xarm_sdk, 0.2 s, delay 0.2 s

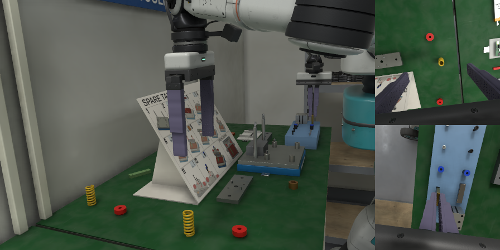R 239 -468 98, 1 -1 -100, 100 0 1, 6. L 401 360 204, 1 0 -100, 0 100 0, 128. Base. Camera 152 927 370, 41 -89 -22, -91 -41 -6
right.set_servo_cartesian([238.6, -468.0, 97.5, 179.7, 0.4, 89.8])
right.set_gripper_position(39)
left.set_servo_cartesian([400.8, 359.8, 204.2, -179.8, 0.3, -180.0])
left.set_gripper_position(850)
base.move(0.0, 0.0, 0.0)

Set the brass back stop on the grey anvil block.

right.set_servo_cartesian([265.4, -406.0, 144.7, 179.9, 0.4, 89.8])
right.set_gripper_position(2)
left.set_servo_cartesian([400.9, 359.8, 204.4, -179.8, 0.4, -180.0])
